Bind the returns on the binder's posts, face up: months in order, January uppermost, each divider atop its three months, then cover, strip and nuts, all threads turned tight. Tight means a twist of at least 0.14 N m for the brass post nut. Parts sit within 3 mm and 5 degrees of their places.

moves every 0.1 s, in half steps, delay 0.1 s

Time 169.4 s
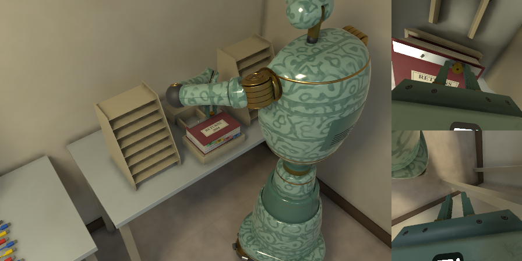C543 R635862591469585543450447569022e667749592 L503782581500600500567500574034e473703520

L500500498500388500500
L502500498500386500500
L502500500498386500500
L502500500498388500500
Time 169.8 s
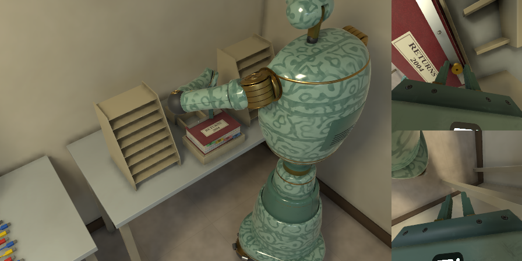C543 R635862591469585543450447569022e667749592 L503782581500600500492500600034e474709517

L500498500498388500500
L500498500500388502500
L500500500500396502500e509520494
L502500500500434500500
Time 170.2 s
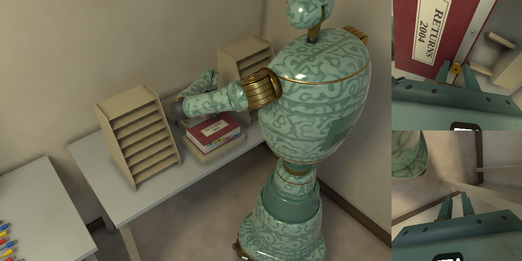C543 R635862591469585543450447569022e667749592 L503782581500600500422500563034e476715515

L500500500500474500500
hold
hold
L502498500500546500486
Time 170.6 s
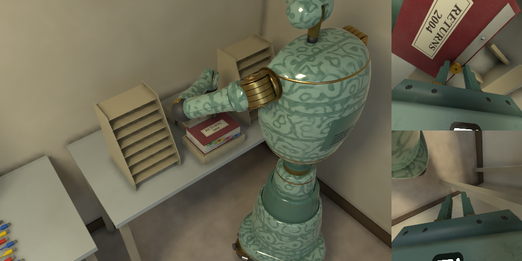C543 R635862591469585543450447569022e667749592 L503782581500600500411500545034e477717514

L500498500500592500500
L500498500500612500500
L498500500500612500500
L498500500500614500500
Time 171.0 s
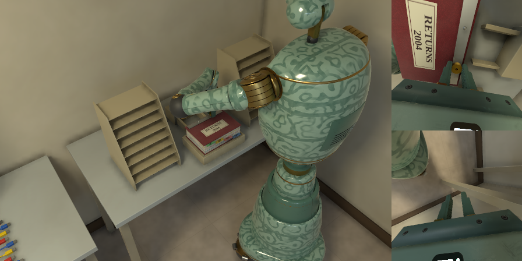C543 R635862591469585543450447569022e667749592 L503782581500600500454500589023e475713516

L500500498502612500497
L500500498502612500500
L500500498500612500500
L500498498500612500500
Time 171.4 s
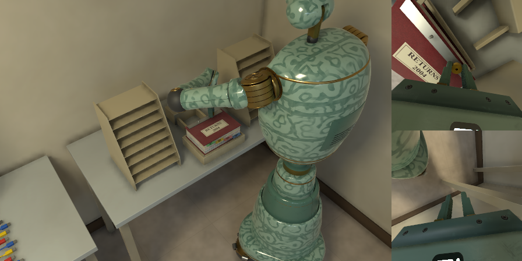C543 R635862591469585543450447569022e667749592 L503782581500600501534499594023e474707518

L499498496500612500500
L499498496500612500500
L497498496500612500500
L497498496500612500500
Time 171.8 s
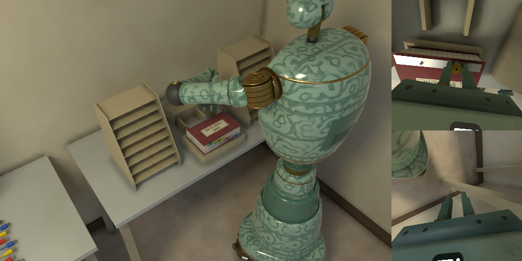C543 R635862591469585543450447569022e667749592 L504782581500600500592500540023e473702521

L497498496500612500500
L497498496500612502500
L497498494500612502500
L495498495500612500500
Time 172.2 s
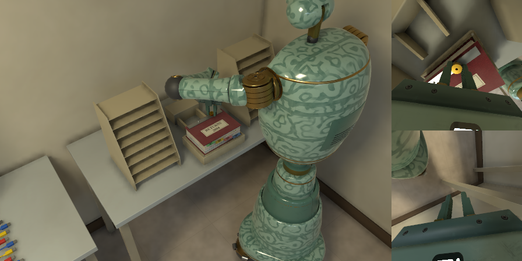C543 R635862591469585543450447569022e667749592 L504782581500600500592500461023e473696523

L495498495500612500500
L495498497500612500500
L495500497500614502500e503468518
L495500497500612502500
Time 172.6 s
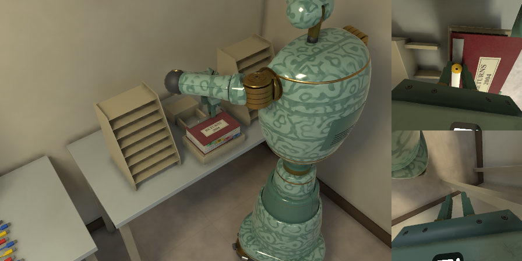C543 R635862591469585543450447569022e667749592 L504782581501600501534500406023e473692526

L495500497498612502500
L495498497498612502500
L495498497500612500500
L495498497500612500500
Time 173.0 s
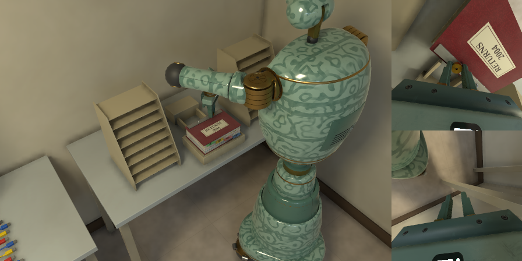C543 R635862591469585543450447569022e667749592 L504782581500600500455501411023e474686529

L495498497500614502500
L495498497500612502500
L496498499500604502500
L496498499500568502500
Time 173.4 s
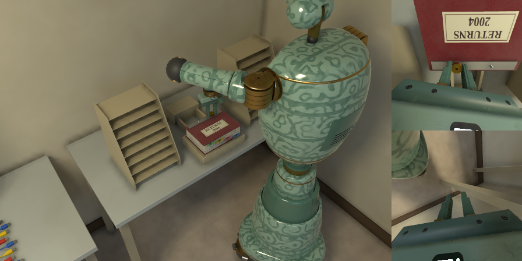C543 R635862591469585543450447569022e667749592 L504782581501600500404501471023e475682532

hold
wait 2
L500500500500500500500
hold
hold
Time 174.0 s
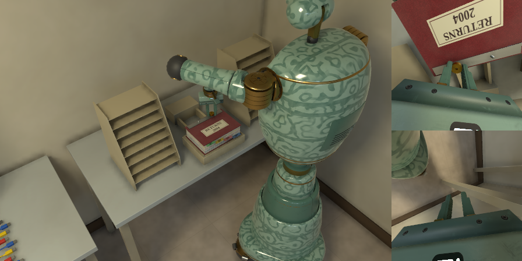C543 R635862591469585543450447569022e667749592 L504782581500600501400501492023e476681533

hold
L500500500500500500500
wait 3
L498500498498454500511
L496498499498408502500
L498498498500388502500
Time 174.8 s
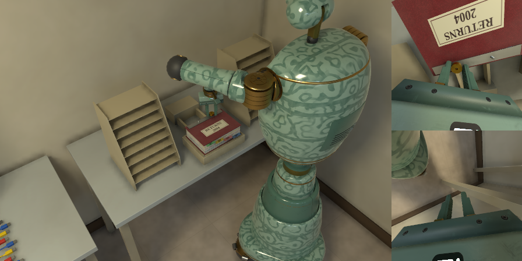C543 R635862591469585543450447569022e667749592 L504782581500600500402500481034e476681533

L500498498500388500500
L502500498500388500500
L500500500500386500500
L500500500500388500500
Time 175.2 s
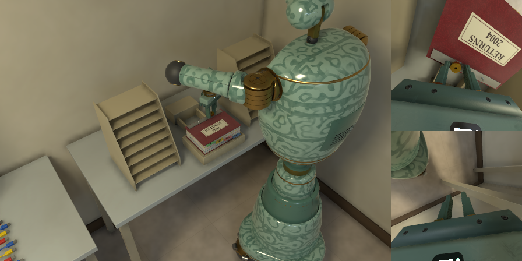C543 R635862591469585543450447569022e667749592 L503782581500600500447500415034e474685530

L500500500500388500500
L500500500500388500500
L500500500500388502500
L500498500500388502500
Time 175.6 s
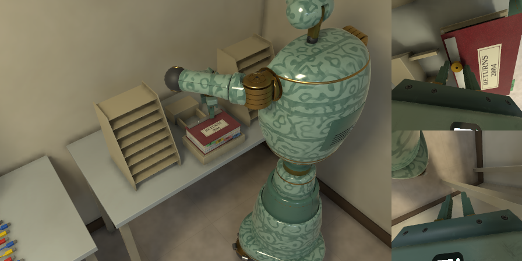C543 R635862591469585543450447569022e667749592 L503782581500600500526500403034e473690527

L502498500500388500500
L502500500500388500500
L500500500500388500500
L500500500500388500500
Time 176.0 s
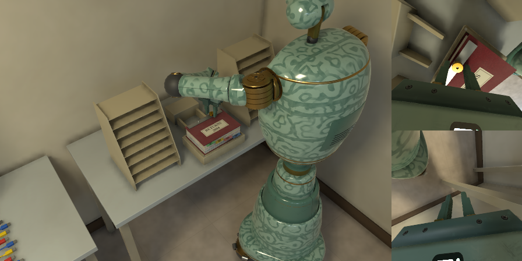C543 R635862591469585543450447569022e667749592 L503782581500600500588500452034e473695524

L500500498500388500500
L500500498500388502500
L500498500498388502500
L502498500498388500500
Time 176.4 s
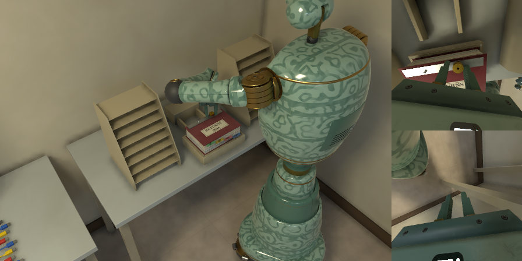C543 R635862591469585543450447569022e667749592 L503782581500600500595500531034e473700521

L502500500500388500500
L500500500500388500500
L500500500500388500500
L500500500500388500500
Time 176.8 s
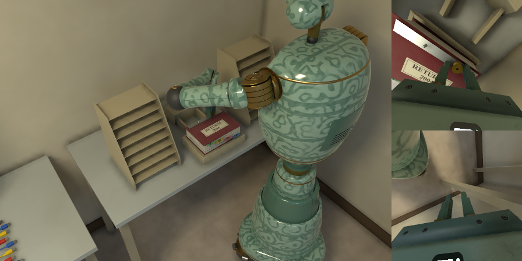C543 R635862591469585543450447569022e667749592 L503782581500600500542500591034e473706518

L502500500498388500500
L502500500498388500500
L500500500500388500500
L500500500500388500500
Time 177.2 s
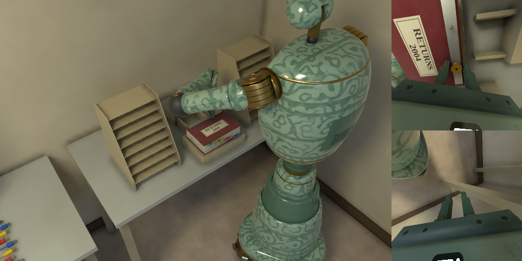C543 R635862591469585543450447569022e667749592 L503782581500600500463500593034e475712516

L500500498498396500500e509520492
L500500500498432500500
hold
hold
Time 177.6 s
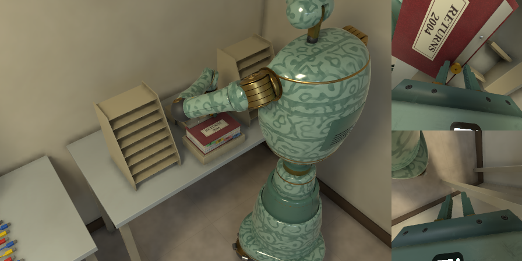C543 R635862591469585543450447569022e667749592 L503782581500600500412500548034e477716514

hold
L502498498502546500486
L502498498502590500500
L498498500502612502500
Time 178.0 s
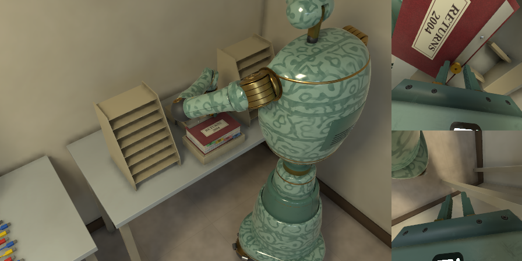C543 R635862591469585543450447569022e667749592 L503782581501600500417500556023e477716515

L500498500500614500500
L500498500500612500496
L500498500500612500500
L500498498500612500500
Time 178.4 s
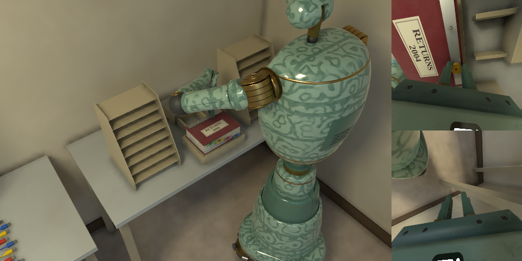C543 R635862591469585543450447569022e667749592 L503782581500600500484500599023e475710517

L500498498502612500500
L500498498502612500500
L499498496500612500500
L499498496500614500500
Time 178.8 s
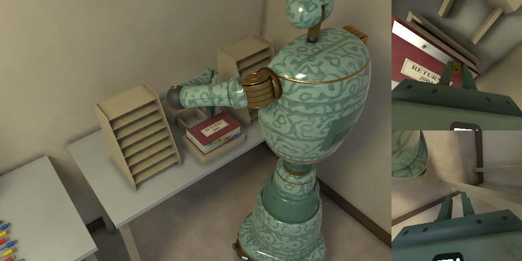C543 R635862591469585543450447569022e667749592 L503782581500600500561500579023e473704519

L499498496500612500500
L499498494500612500500
L497498494500612500500
L497498494500612500500
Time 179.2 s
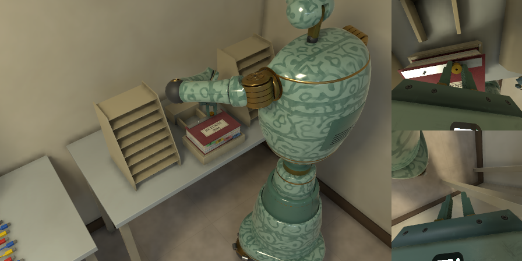C543 R635862591469585543450447569022e667749592 L504782581500600500600500510023e473699522

L497498494500612500500e499468515
L495498495500612502500
L495498495500612502500
L495498495500612502500
